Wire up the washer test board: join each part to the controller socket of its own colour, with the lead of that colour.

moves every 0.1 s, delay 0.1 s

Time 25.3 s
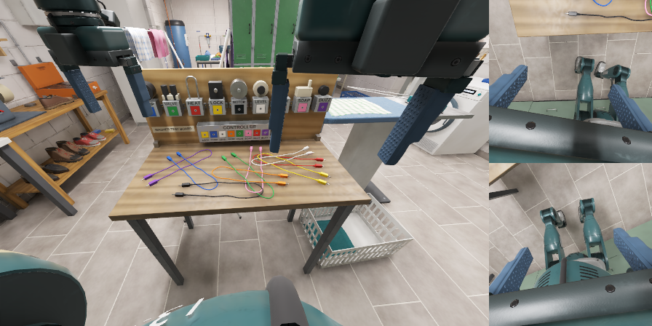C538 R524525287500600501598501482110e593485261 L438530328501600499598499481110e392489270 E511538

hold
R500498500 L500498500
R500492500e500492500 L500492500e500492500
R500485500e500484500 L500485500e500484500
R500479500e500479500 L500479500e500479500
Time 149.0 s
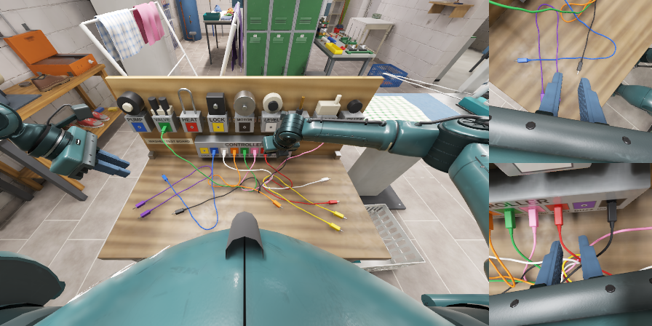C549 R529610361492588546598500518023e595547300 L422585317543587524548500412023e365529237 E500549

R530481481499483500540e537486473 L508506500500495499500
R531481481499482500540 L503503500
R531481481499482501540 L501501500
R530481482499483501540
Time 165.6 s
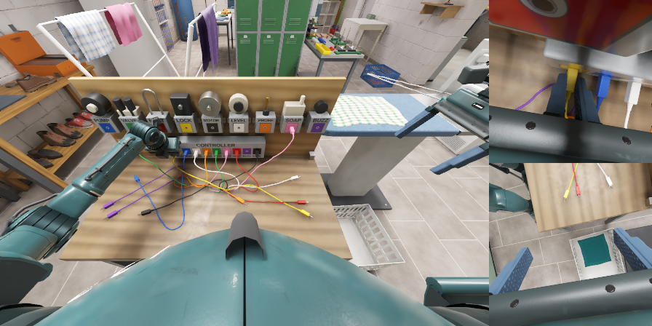C549 R600566317456590500500500600110e634534245 L426626370501589545600500500012e398583277 E500549

hold
hold
hold
L500502500
L500502498
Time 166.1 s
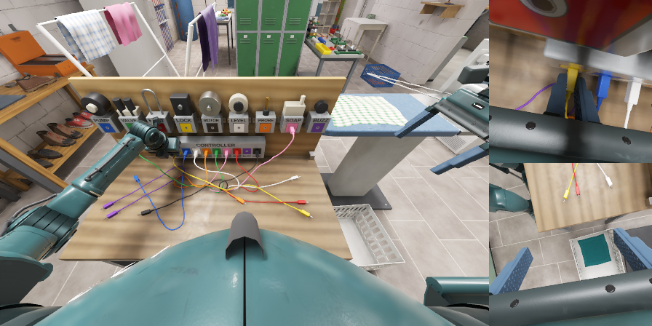C549 R600566317456590500500500600110e634534245 L426626371501589545600500500012e398583277 E500549

hold
hold
L501501499499500500511
hold
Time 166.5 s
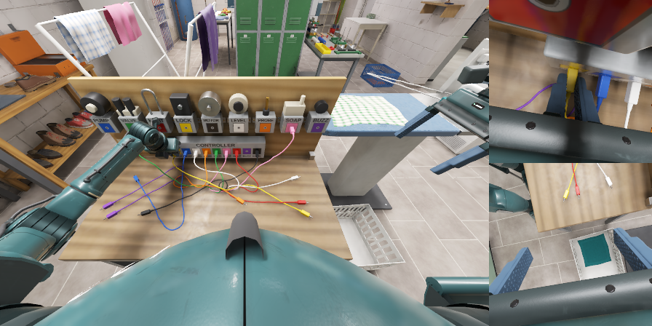C549 R600566317456590500500500600110e634534245 L426626370501589546600499500012e397583276 E500549

L500499498
L500496496500498500500
L500493493501495500500
L500491490502492500500
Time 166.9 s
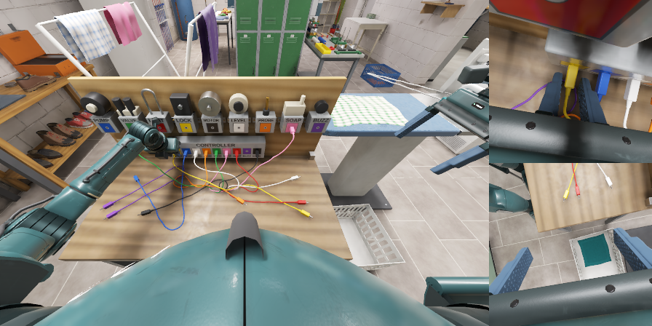C549 R600566317456590500500500600110e634534245 L426625369500589545600499502023e397583276 E500549

L499492487501488500500
L500494485500485500500
L500494483500483500500
L500496480500482500500
